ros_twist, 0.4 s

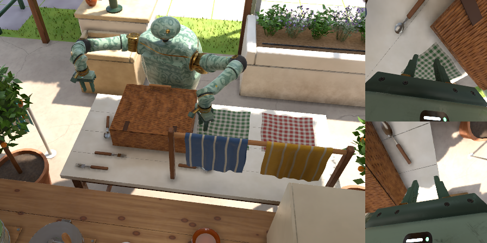R 538 -271 192, -2 6 -100, 30 -95 -6, 40. L 500 431 200, 0 -1 -100, -60 -80 1, 40. Base. Camera 1577 874 1474, -60 -32 -73, -46 89 0

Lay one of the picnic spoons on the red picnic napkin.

right_twist: {linear: {x: 0.004, y: 0.084, z: -0.063}, angular: {x: 0.08, y: 0.00, z: 0.27}}
right_gripper: {position: 0.040}
left_twist: {linear: {x: 0.087, y: 0.028, z: -0.058}, angular: {x: 0.01, y: -0.01, z: -0.57}}
left_gripper: {position: 0.040}
cmd_vel: {linear: {x: 0.000, y: 0.000}, angular: {z: 0.000}}
